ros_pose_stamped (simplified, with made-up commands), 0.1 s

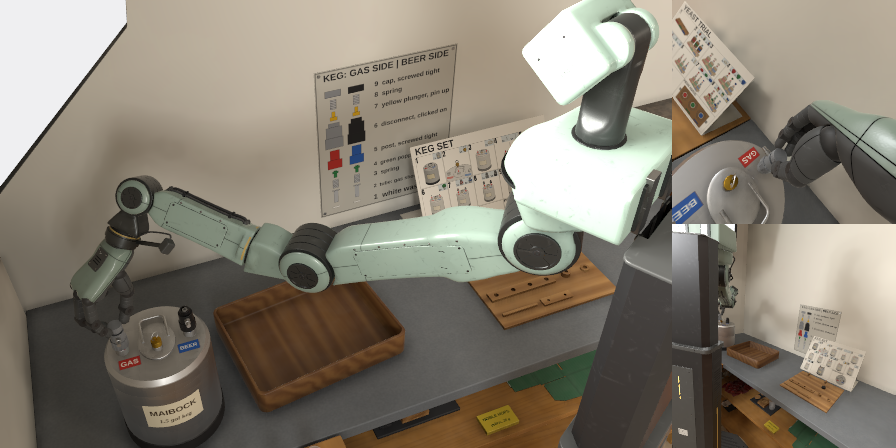R 735 382 1084, -3 1 -100, 16 99 1, 20, tips 19 36 149, 31 76 150, 8 74 150, -14 52 68. Base. Camera -234 819 2115, 51 -58 -64, -76 -64 -3
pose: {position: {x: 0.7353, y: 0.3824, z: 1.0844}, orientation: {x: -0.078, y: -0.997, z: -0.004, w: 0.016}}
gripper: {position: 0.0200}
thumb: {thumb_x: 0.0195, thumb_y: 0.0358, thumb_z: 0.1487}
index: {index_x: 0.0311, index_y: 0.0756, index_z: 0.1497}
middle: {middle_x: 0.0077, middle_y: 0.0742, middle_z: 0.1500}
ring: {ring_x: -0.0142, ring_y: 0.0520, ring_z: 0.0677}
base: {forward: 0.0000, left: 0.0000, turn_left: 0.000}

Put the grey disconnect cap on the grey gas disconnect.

pose: {position: {x: 0.7373, y: 0.3819, z: 1.0865}, orientation: {x: -0.078, y: -0.996, z: -0.018, w: 0.041}}
gripper: {position: 0.0053}
thumb: {thumb_x: 0.0199, thumb_y: 0.0436, thumb_z: 0.1469}
index: {index_x: 0.0304, index_y: 0.0721, index_z: 0.1488}
middle: {middle_x: 0.0075, middle_y: 0.0700, middle_z: 0.1480}
ring: {ring_x: -0.0143, ring_y: 0.0521, ring_z: 0.0677}
base: {forward: 0.0002, left: 0.0001, turn_left: 0.000}
